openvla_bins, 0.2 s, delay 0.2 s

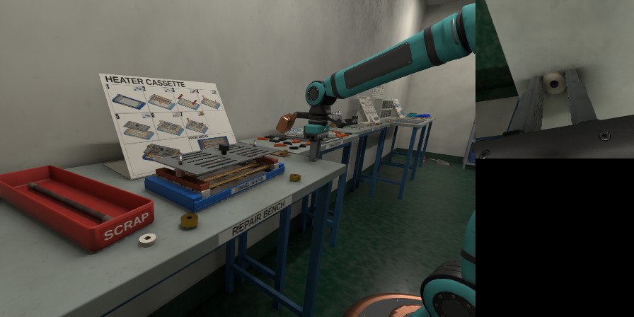R 279 -4 866, -3 97 25, -63 17 -76, 24. Camera 217, 3 -97 -25

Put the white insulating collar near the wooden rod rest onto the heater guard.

128 120 126 128 128 128 0
